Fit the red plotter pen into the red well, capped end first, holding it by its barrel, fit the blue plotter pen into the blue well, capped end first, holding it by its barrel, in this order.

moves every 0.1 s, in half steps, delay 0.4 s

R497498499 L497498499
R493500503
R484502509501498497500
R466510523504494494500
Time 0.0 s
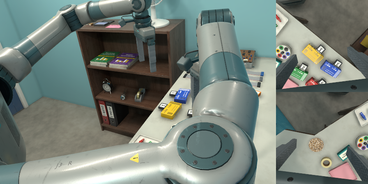C531 R537606375500600500468500595128e511557296 L499604480500600500468500595128e418547508

R444518538508490488480
R421528556511486485500
R405538569514482481460
R396548578515480479463
R392556579515480479460
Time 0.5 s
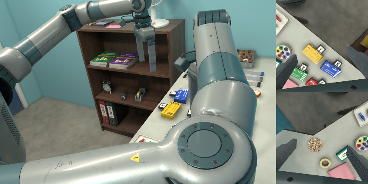C531 R536606376501600500467500594128e511558296 L499604481500600500468500595128e418547508

R392562579517478478463
R394568578517478478476
R395574576516478476500
R399580574518476475500
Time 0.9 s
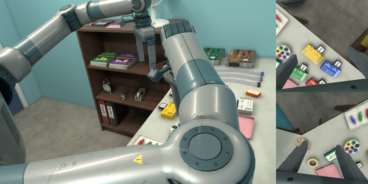C531 R524611385509599506460498592071e512561298 L498604481500600500468500595128e418547508

R402586571518476475500
R405590569520474475500
R412594564520476475500
R419598559518476475500
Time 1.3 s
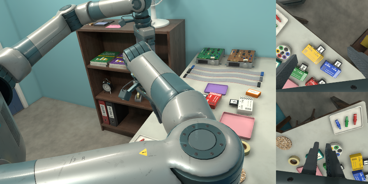C531 R506623400523596517448497585017e513567307 L499604481500600500468500595128e418547508

R431592548517478478500
R444584538512482482500
R462564524510488487500
R479544511
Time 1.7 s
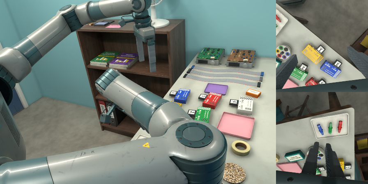C531 R491638411533589530437498577017e512577319 L498604481500600500468500595128e418547508

R490524502
hold
R497504499
L498498496
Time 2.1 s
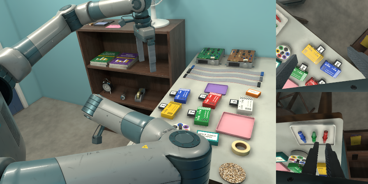C531 R481652419539583540429500570017e509589327 L499604481500600500468500595128e418547508

hold
hold
hold
hold
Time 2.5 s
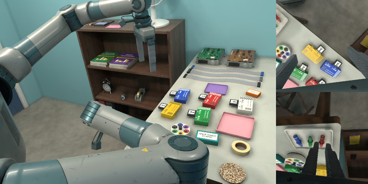C531 R480655419540582542428500569017e509592328 L499604481500600500468500595128e418547508

R498496496
hold
hold
R498496496
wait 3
R499506498
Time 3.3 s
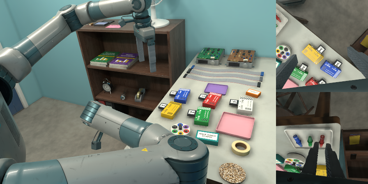C531 R480655419540582542428500569017e509592328 L499604481500600500468500595128e418547508

R501514497
R501526497
R501532497
R499530498
R499522498
R499512498
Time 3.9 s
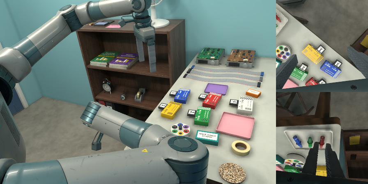C531 R480657419540582541428500569017e508592328 L499604481500600500468500595128e418547508

hold
hold
hold
R499498498499498498483
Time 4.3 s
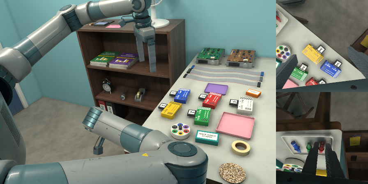C531 R481661419540582541428500569017e508596327 L499604481500600500468500595128e418547508

hold
hold
R498498496500500500500
hold
hold
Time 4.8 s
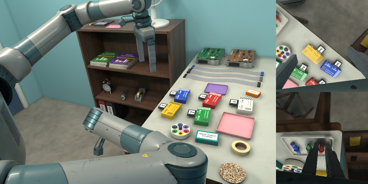C531 R481662419540582542428500569017e508596327 L499604481500600500468500595128e418547508

R499494498
R499488498
R504478500502504504500
R511468500502508510500
R522456502501514519500
R536448503501518528500
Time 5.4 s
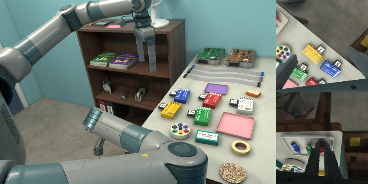C531 R481662419540582541428500569011e508596327 L499604481500600500468500595128e418547508

R548442506501526539500
R560440508502532547500
R564442508503538555500
R568446509505540559500
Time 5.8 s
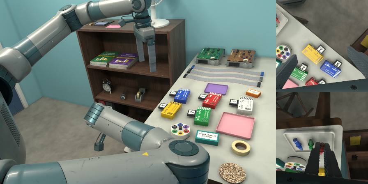C531 R482658419538583540430497572011e509593326 L499604481500600500468500595128e418547508

R568450509505542560500
R567454509505542560500
R565460510504542561500
R563466511504542561500
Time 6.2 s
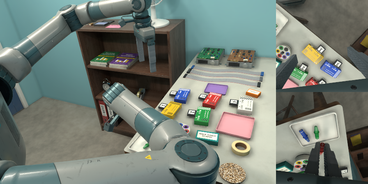C531 R491649421523591535445482582011e511588320 L499604481500600500468500595128e418547508

R562472509503544559500
R560478508503544559500
R557482507503544559500
R555486508504542561500
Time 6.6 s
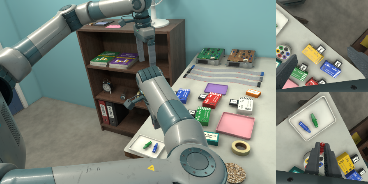C531 R502642422499594535475466591011e511588315 L499604481500600500468500595128e418547508

R552492507504542561500
R551496507504544561500
R548500506503544559500
R545506505503544559500
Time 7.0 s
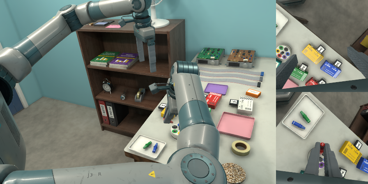C531 R511638424479590538506463593011e511591316 L499604481500600500468500595128e418547508

R542510507503542559500
R539516506504540557500
R535520505503538550500
R529526503503532544500
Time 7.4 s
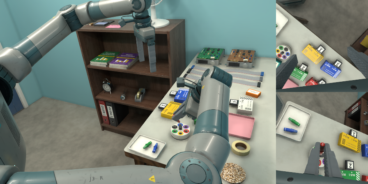C531 R520637426460579547540469586011e510596318 L499604481500600500468500595128e418547508

R522524502501526534500
R515524500500518526500
R508518499500512515500
R502514499
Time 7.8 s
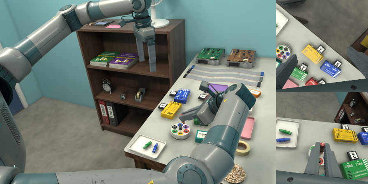C531 R528640427448561560568488572011e508602321 L499604481500600500468500595128e418547508

R499508498
hold
hold
hold
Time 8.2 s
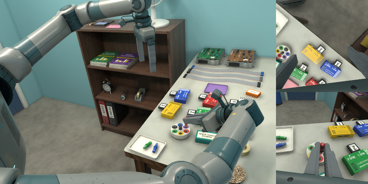C531 R531644427446551566577500563011e506607323 L499604481500600500468500595128e418547508

hold
R497502497499500498500
R497508497498500496500
R497512497
R498514496498500494500
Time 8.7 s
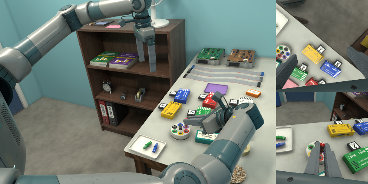C531 R531645428446551567578501562011e506607323 L499604481500600500468500595128e418547508

R498514496
R498514496498498496500
R497514497
R497512497
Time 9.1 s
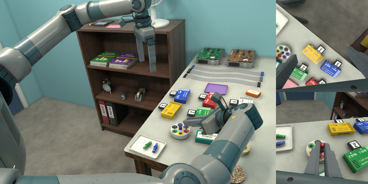C531 R531647428447552567578500562011e506608323 L499604481500600500468500595128e418547508

R497514499
R497512499
R497514497
R497512497
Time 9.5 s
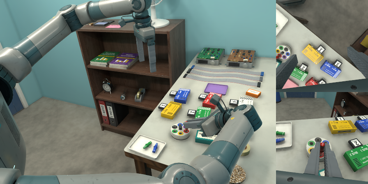C531 R531649427447554566578500563011e505608323 L499604481500600500468500595128e418547508

R498514496
R498514496
R498514496
R497512497
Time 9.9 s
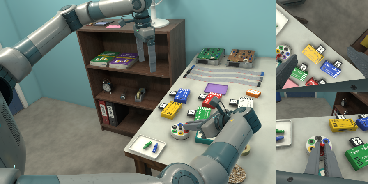C531 R531652428447554566578500563011e505609324 L499604481500600500468500595128e418547508

R497508497
hold
hold
R497498497
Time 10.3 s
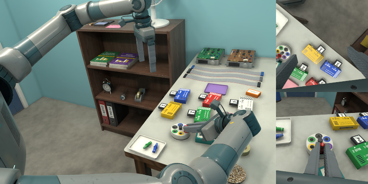C531 R531654427447554566578500563011e504610325 L499604481500600500468500595128e418547508

hold
hold
hold
hold
hold
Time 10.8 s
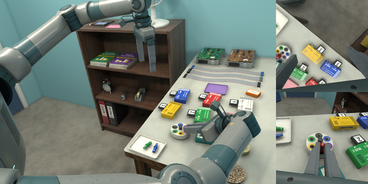C531 R531655428447553566578499563011e504611325 L498604481500600500468500595128e418547508

R498498496500500500510
R498498496500500500506
hold
R497496499
hold
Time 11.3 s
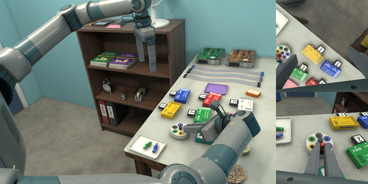C531 R531655428447554566578499563016e504610325 L499604481500600500468500595128e418547508

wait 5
R496496495
hold
hold
R497498497
hold
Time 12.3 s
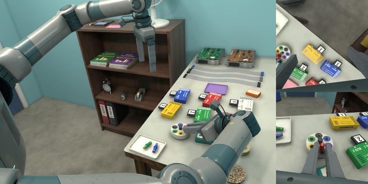C531 R531655428447554566578500563017e504610325 L499604481500600500468500595128e418547508

hold
R500492496 L498500490502498499500
R503486492 L498502479503496497500
R508472484 L498508460504490494500
R513460473500500500504 L496514439508486492486
R519446456 L495524415511480489500
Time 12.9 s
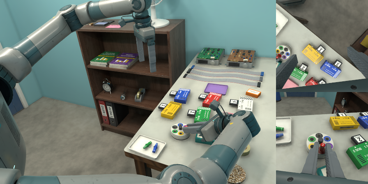C531 R531654427447554566578500563017e504610325 L499604481500600500468500595128e418547508

R524436438500500500510 L496532396514474486460
R530430416 L496542380517470482500e547490468
R532428400502500499509 L494550370518466480464
R533430385 L493558369518464480500
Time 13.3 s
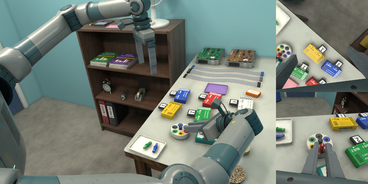C531 R532651426447554566578500563019e505609323 L498606476502600502464499593126e419547508

R532432379500500500506 L494566370518462480469
R529438386 L494572375518462480500
R525448403 L494578379519462479491e609512401
R516462429 L493582384519460477500e612522389
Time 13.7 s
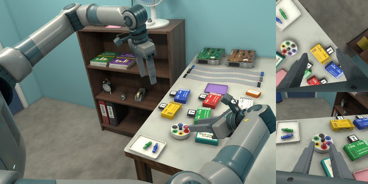C531 R537641414447554566578499563038e508605314 L498612458510599512449494586056e425546503

R510474451 L495586388521460476500e615532375
R504484472 L494592392521460476500e612544363
L493596399521460476500
L494594412519464477500
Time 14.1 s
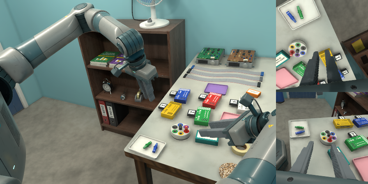C531 R542631396448554566578499562044e509600300 L497624438517595526432492573016e440546491

L494586427516468481500
L495574446513474484500
L495560461508482488500
L495542478505488491500
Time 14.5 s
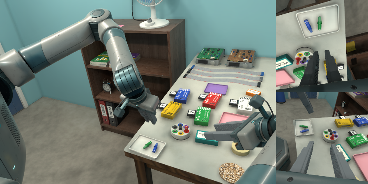C531 R544628390447554566578499563044e510599296 L497636423521590539418494557016e458552470

L497528488
hold
L497506499
hold
